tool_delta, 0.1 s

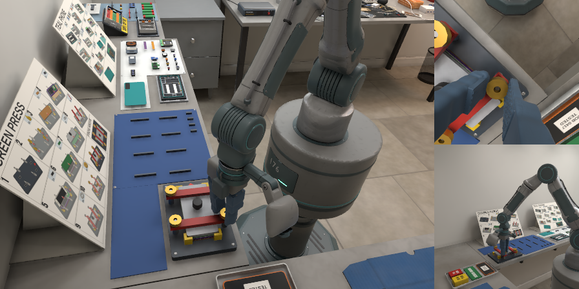R 66 599 463, 2 100 -3, 66 -4 -75, 25. Base. Camera 657, 4 64 77, 100 -6 0

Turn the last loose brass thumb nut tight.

R495499499499497560492 B500500500
